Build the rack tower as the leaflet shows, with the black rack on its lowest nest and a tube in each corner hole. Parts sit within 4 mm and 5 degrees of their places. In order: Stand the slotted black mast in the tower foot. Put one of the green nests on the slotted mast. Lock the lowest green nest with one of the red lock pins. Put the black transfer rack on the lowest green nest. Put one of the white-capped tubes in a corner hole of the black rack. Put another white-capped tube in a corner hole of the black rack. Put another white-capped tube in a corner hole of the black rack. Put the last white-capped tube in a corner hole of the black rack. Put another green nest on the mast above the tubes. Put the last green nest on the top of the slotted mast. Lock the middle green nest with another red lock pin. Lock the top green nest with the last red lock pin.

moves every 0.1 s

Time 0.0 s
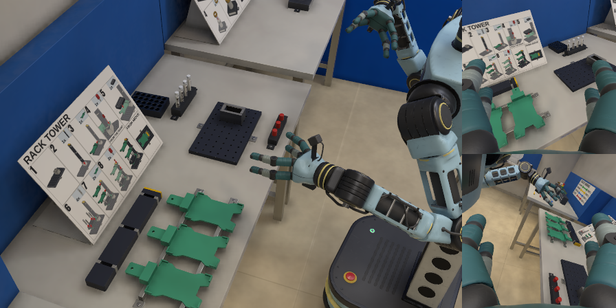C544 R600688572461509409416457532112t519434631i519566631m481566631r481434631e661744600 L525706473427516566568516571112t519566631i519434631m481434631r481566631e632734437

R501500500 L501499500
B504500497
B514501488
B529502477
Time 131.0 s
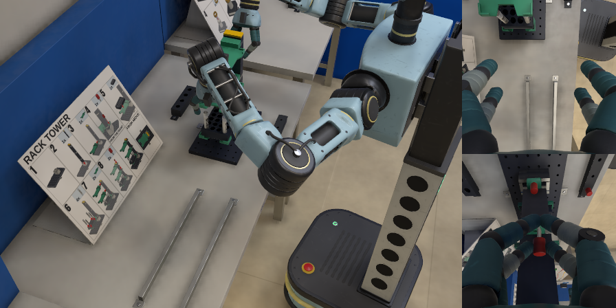C544 R508714592486589456593497464000t519495630i519508630m481515631r481486631e585698627 L492704505511594533594501465090t518553631i519447631m481447631r481553631e528677428

R493502487500499501500 L502556450e529565486
R497501493 L502556451
L501555452
L502550457
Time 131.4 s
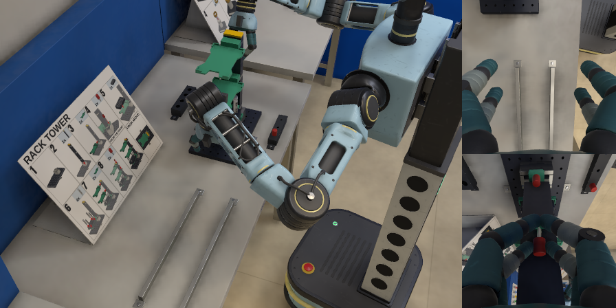C544 R506715589486588456594497465000t519495630i519508630m481515631r481486631e583698625 L492721490511594533594501465090t518553631i519447631m481447631r481553631e539698424

L502543462
R501500500 L502533472
L501523480
L501513488
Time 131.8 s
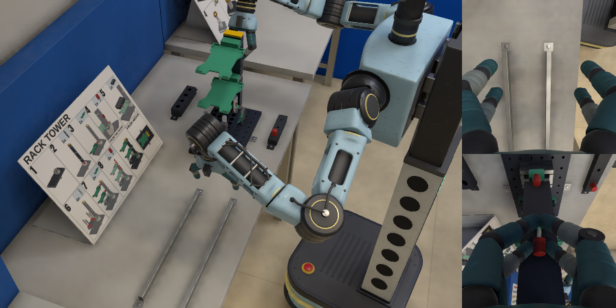C544 R506715589486588456594498465000t519495630i519508630m481515631r481486631e583698625 L492733479512594532594501465090t518553631i519447631m481447631r481553631e547707424

hold
Rt500502499 L502502498499500500500
hold
hold
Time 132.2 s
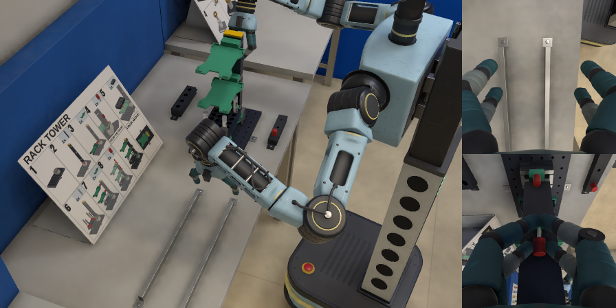C544 R506715589486588456594498465000t519495630i519508630m481515631r481486631e583698625 L492735478512594531594500465090t518553631i519447631m481447631r481553631e548708423

hold
R501500499 L501499500
R501500498
R501502497501500501500
R500504497
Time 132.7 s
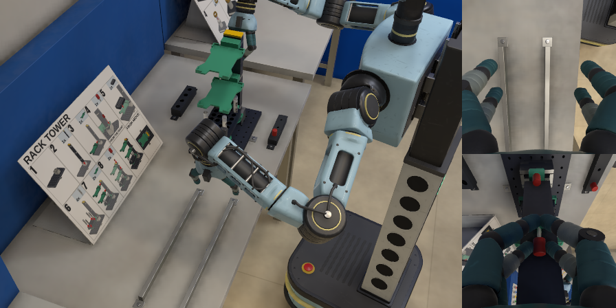C544 R505715588486589456594498465000t519495630i519508630m481515631r481486631e582698625 L492735478512594531594500465090t518553631i519447631m481447631r481553631e548708423

R500507498
R501509499
R501511499
R502513500
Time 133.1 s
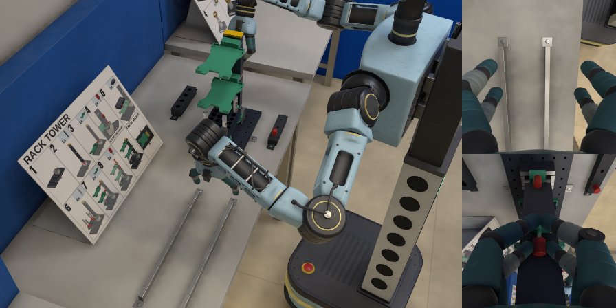C544 R505718587485589456594499465000t519495630i519508630m481515631r481486631e583699625 L492735478512594531594500465090t518553631i519447631m481447631r481553631e548707423

R502511500
R501509500
R501505500
Ri500496499
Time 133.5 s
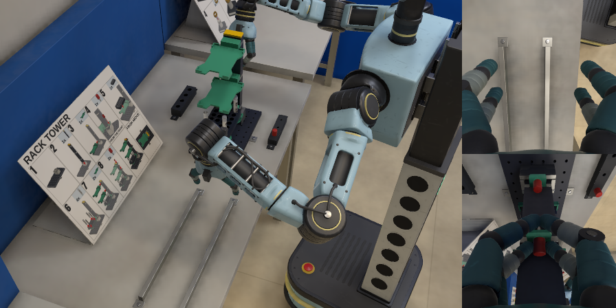C544 R505721587485589456594499465000t519495630i519508630m481515631r481486631e583701625 L492735478512594531594500465090t518553631i519447631m481447631r481553631e548707423

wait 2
Rt500501500i500498499m500496499r500504499
Rt500494501i500504500m500500499r500500499
Rt500487501i500511501m500504500r500496500
Rt500486501i500512501m500505500r500495500
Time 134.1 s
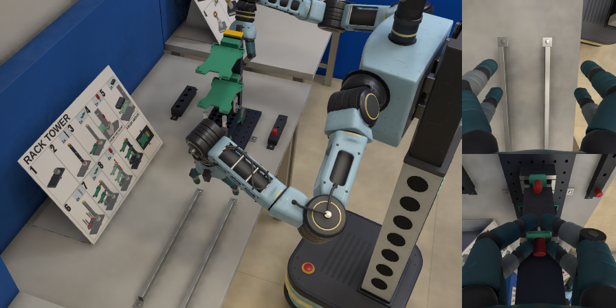C544 R505722587485589456594499465006t519489631i519511631m481516631r481485631e584701625 L492735478512594531594500465090t518553631i519447631m481447631r481553631e548707423

Rr500495500
Rt500496500
hold
Rt500501500i500500499
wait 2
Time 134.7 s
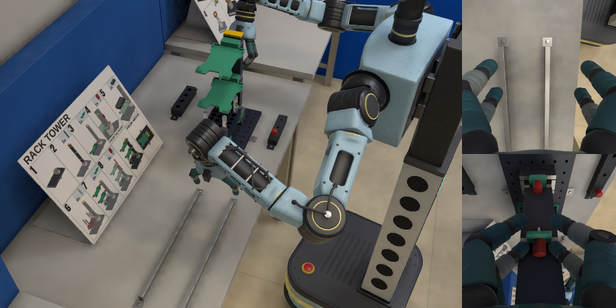C544 R505722587485589456594499465022t519481631i519519630m481520631r481480631e584701625 L492735478512594531594500465090t518553631i519447631m481447631r481553631e548707423

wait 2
R502497502i500500501
R503496505
R507493508501501500500
R513492510501503500500
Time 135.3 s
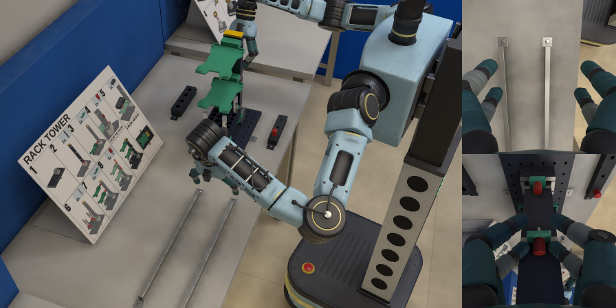C544 R506720589485589457593499465023t519481631i519520631m481520631r481480631e584701625 L492735478512594531594500465090t518553631i519447631m481447631r481553631e548707423

R520493508502508499500
R528497504502513498500
R534504496502518498500
R536511488503522498500
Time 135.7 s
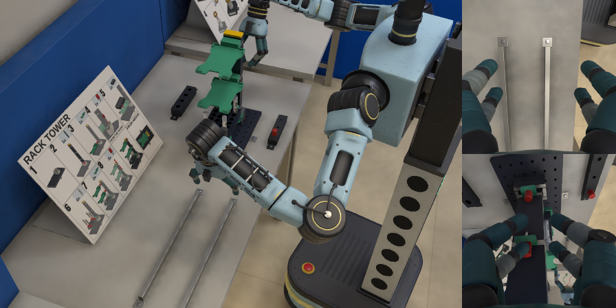C544 R514720590480590462587499451023t519481631i519520631m481520631r481480631e590703630 L492735478512594531594500465090t518553631i519447631m481447631r481553631e548708423

R535518481503524498500
R532523475502525498500e521524503
R529526472501526498500
R527529469501526499500
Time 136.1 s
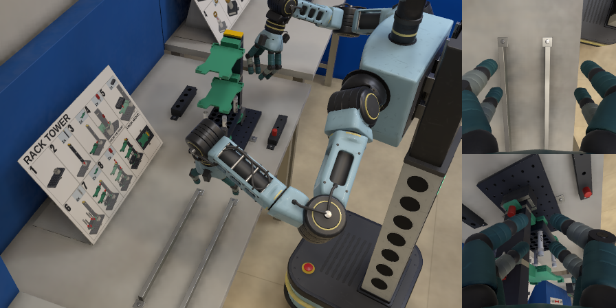C544 R523726583473592470572499431023t519481631i519520631m481520631r481480631e598711633 L492735478512594531594500465090t518553631i519447631m481447631r481553631e548707423

R525531468501526500500
R524532467501525501500
R523533466500525501500
R523533465499525502500
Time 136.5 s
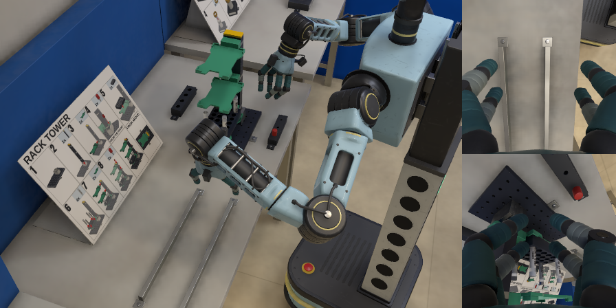C544 R531738572464592482547501412022t519481631i519519631m481520631r481480631e601718630 L492735478512594531594500465090t518553631i519447631m481447631r481553631e548707423

R522534465499526502500
R522535465499526503500
R520534467498524504500e501518482
R518532470498521504500e501514485
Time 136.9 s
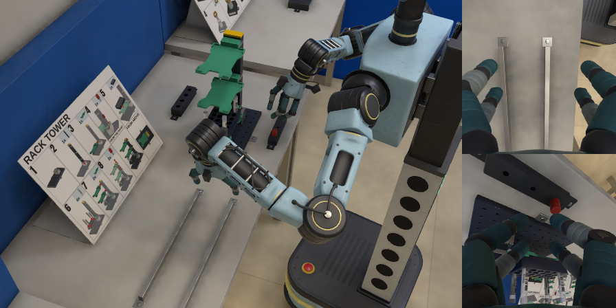C544 R536748562459591491523501403022t519481631i519519631m481520631r481480631e603726624 L492735478512594531594500465090t518553631i519447631m481447631r481553631e548707423

R514527477498516504500
R511522484499511502500
R507515491499506501500
R504508496
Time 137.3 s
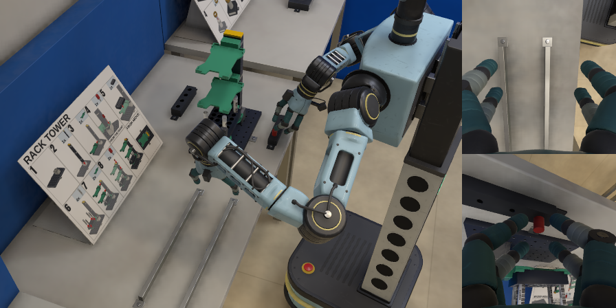C544 R540756556455589496508500400022t519481631i519519631m481520631r481480631e603729620 L492735478512594531594500465090t518553631i519447631m481447631r481553631e548707423

hold
hold
hold
hold
R501504501
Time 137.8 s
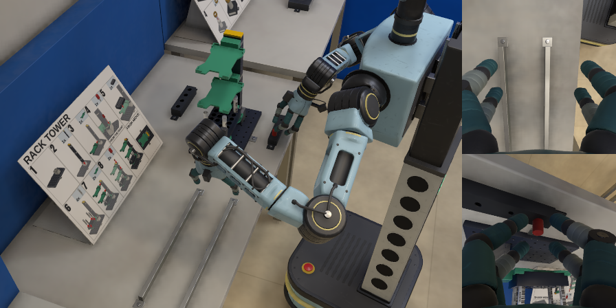C544 R540757556455589496507500400022t519481631i519519631m481520631r481480631e604729620 L492735478512594531594500465090t518553631i519447631m481447631r481553631e548707423

R501509501500501500500
R501515501
R501518501
R501517501
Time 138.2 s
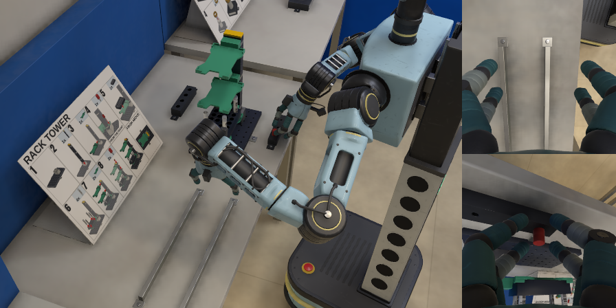C544 R540762556455589497507500400022t519481631i519519631m481520631r481480631e605730620 L492735478512594531594500465090t518553631i519447631m481447631r481553631e548707423

R501514501
hold
hold
hold
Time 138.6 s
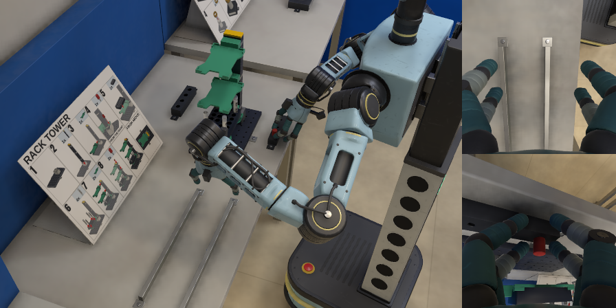C544 R540764556455589497507500400022t519481631i519519631m481520631r481480631e607731620 L492735478512594531594500465090t518553631i519447631m481447631r481553631e548707423

R501500500501500500500t500506500i500494500m500495500r500504500
hold
Rt500506499i500494499m500495500r500504500
Rt500506499i500494499m500495500r500504500
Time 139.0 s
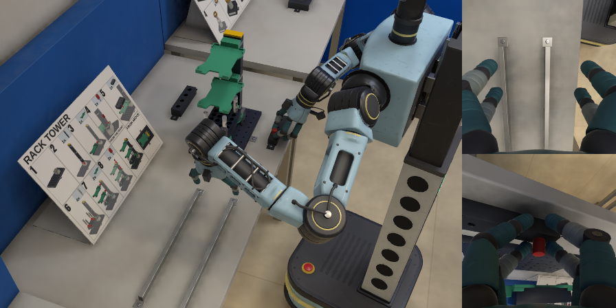C544 R540765556455589498507501400010t519487631i519514631m481515631r481484631e606731620 L492735478512594531594500465090t518553631i519447631m481447631r481553631e548707423

Rt500506500i500494500m500495500r500504500
Rm500498500r500502500
Rt500504500i500496500m500501500r500499500
Rt500504500i500495500
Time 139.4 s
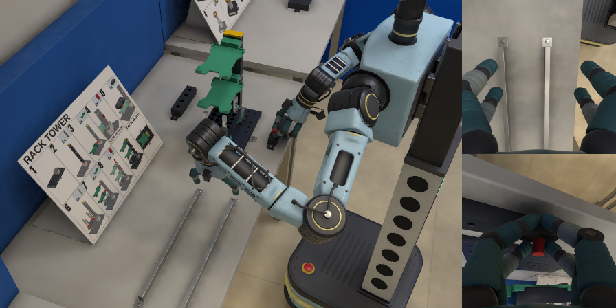C544 R540765556455589498507501400000t519493631i519509631m481514632r481484631e606731620 L492735478512594531594500465090t518553631i519447631m481447631r481553631e548707423

Rt500502499i500497499m500495498r500504499
Rt500504498i500493497m500490497r500510497
Ri500494497r500509497
Rt500503499i500496498m500493498r500506498
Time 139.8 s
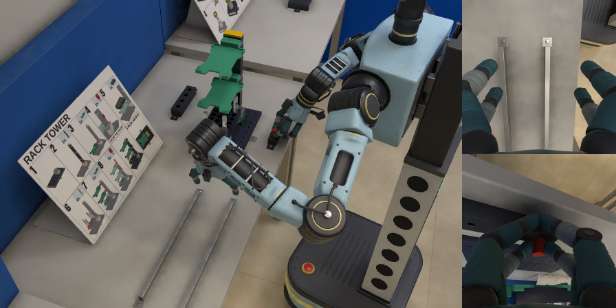C544 R540765556455589497507501400000t519494631i519507631m481513631r481485631e606731620 L492735478512594531594500465090t518553631i519447631m481447631r481553631e548707423

Rr500506498
hold
hold
R501495501
R500488502
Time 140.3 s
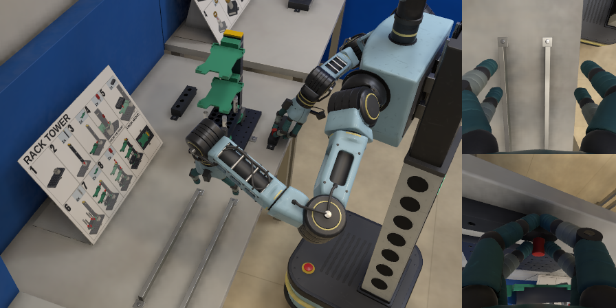C544 R540764556455589497507501400000t519494631i519507631m481513631r481485631e606731620 L492735478512594531594500465090t518553631i519447631m481447631r481553631e548707423

R498476505500497500500
R495465510500493499500
R491454518501487498500
R488446525501482497500
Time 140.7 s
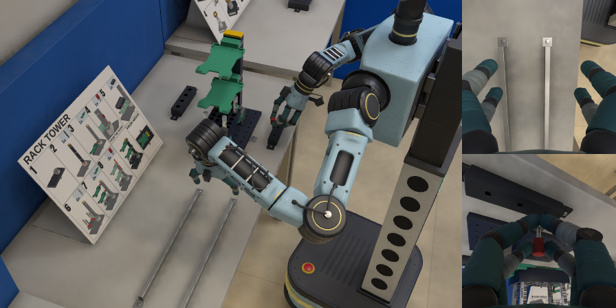C544 R538753559456590494515501401000t519494631i519507631m481513631r481485631e604728622 L492735478512594531594500465090t518553631i519447631m481447631r481553631e548707423

R486440531502478497500t500502499
R485436534501476497500
R485435536501475498500
R485434537500474498500i500497498
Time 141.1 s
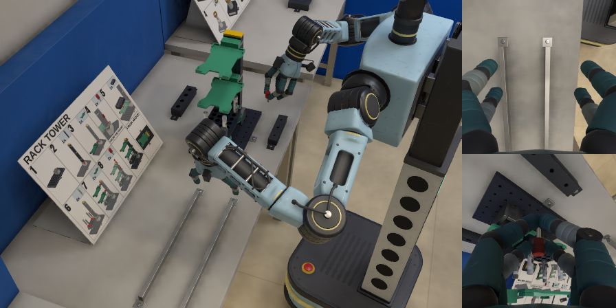C544 R533733570462591484540501408000t519494631i519507631m481513631r481485631e600717629 L492735478512594531594500465090t518553631i519447631m481447631r481553631e548707423

R486434537500474499500t500502499
R486434537500474499500e490455518
R484435536500474500500e489451516
R482437535499474500500e490448514
